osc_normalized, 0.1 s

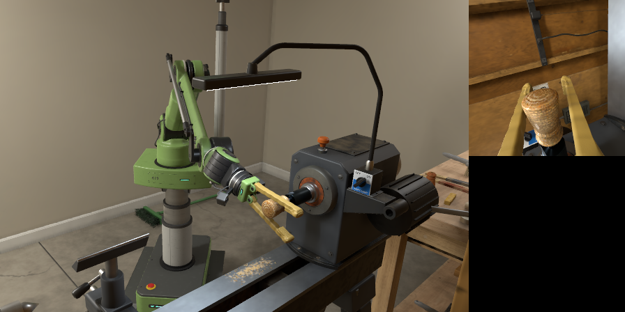R 1108 458 182, 68 68 -26, -19 -18 -97, 60. Camera 1950 345 633, -94 -3 -33, -4 100 4

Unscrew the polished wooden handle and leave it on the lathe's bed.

[-0.065, -0.066, 0.026, 0.000, 0.000, 0.000, -0.23]
